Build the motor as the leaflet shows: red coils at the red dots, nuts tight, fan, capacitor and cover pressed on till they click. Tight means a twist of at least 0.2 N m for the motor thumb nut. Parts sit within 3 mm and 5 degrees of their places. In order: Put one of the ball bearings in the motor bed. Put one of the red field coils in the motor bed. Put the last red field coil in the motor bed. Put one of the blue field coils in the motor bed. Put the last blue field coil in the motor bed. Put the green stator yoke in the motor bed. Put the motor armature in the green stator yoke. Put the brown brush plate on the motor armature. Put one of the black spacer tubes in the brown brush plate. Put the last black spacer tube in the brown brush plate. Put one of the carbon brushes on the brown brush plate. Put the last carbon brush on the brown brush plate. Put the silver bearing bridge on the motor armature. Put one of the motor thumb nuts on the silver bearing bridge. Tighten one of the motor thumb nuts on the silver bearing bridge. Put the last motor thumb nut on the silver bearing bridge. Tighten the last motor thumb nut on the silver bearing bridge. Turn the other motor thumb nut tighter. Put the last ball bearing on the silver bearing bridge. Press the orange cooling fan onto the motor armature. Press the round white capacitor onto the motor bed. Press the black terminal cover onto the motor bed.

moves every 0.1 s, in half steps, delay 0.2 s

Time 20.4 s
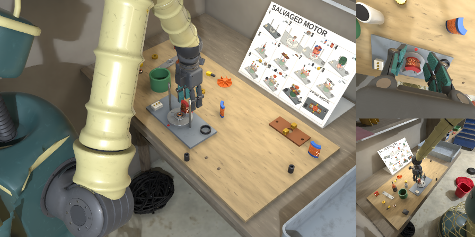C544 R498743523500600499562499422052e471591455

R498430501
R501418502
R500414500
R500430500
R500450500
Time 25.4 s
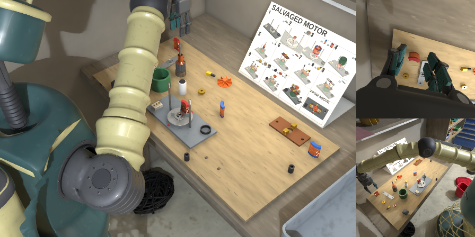C544 R490737630500600500560500420053e471647516

R499538498
R499536498
R499532498
R500518500
R500504500
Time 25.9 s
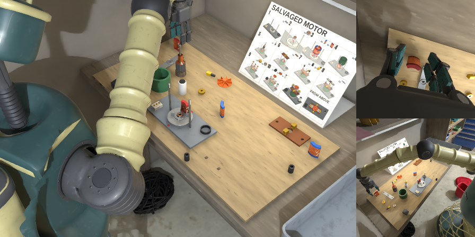C544 R490747630500600500562500421056e472651517

hold
hold
R500500500501500502460
R500500500501500502460
R500498500500500500460
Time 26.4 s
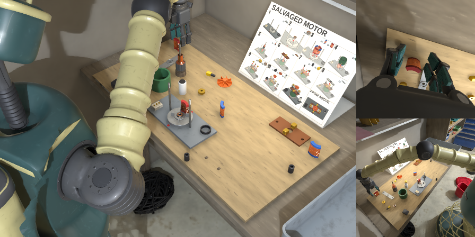C544 R490749630500600500562500421055e472652517

R498500501500500500490
R498500501500500500490
R499500498500500500490
hold
hold
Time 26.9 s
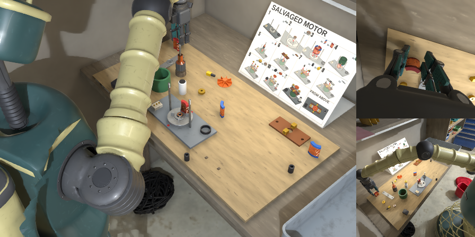C544 R490749630500600501562501421038e472652517

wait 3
R502476499
R503450494
R508426480500496500500
R513420461500488500500
R529428435498460501500
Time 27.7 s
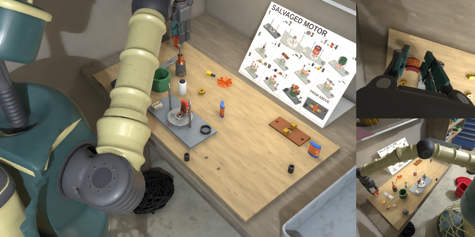C544 R490744629500600501562501421038e472648516

R539444407498430501500
R544464391498414501500
R546478385498410501500e582412416
R545486384498408501500e591426411
R541486381498408501500e591436407
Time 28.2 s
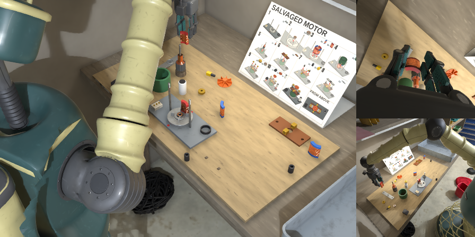C544 R498728610500600501590500457038e480623501

R531484379498410501500e587444404
R521482378497410499500e585452401
R509484375497410499500e582458398
R495486376496410502500e576466396
R482484376496410502500e570472397
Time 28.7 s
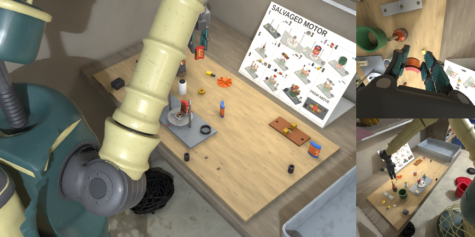C544 R507724578500600502592499539038e504605474

R470484378498408501500e567478399
R458484382498408501500e561486405
R449486387497410499500e555494412
R440486391497410499500
R437486393498410501500
